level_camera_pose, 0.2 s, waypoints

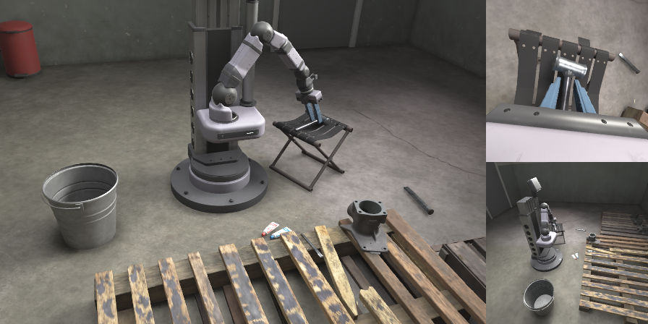R 401 927 1953, 38 92 9, 65 -20 -74, 34. Camera 1221, 2 52 85, 100 -4 0
R600732738538592509565480426034

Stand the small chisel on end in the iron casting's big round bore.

R599727737538592509566480427034
